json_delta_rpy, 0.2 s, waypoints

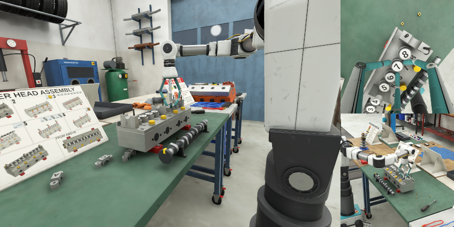R 534 -390 919, 0 0 -100, -100 -6 0, 40, tips 0 -26 199, 23 14 199, -23 14 199. Base. Camera 49 368 1083, 53 -82 -23, -84 -54 -4

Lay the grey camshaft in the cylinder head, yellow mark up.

{"arm": {"position": {"x": -0.3, "y": 0.6, "z": 23.5}, "grip": 0.24, "thumb": {"thumb_x": 0.0, "thumb_y": -1.2, "thumb_z": 0.2}, "index": {"index_x": 0.7, "index_y": -0.3, "index_z": 0.0}, "middle": {"middle_x": -1.4, "middle_y": -0.3, "middle_z": 0.0}}, "base": {"forward": 0.0, "left": 0.1, "turn_left": 0.0}}
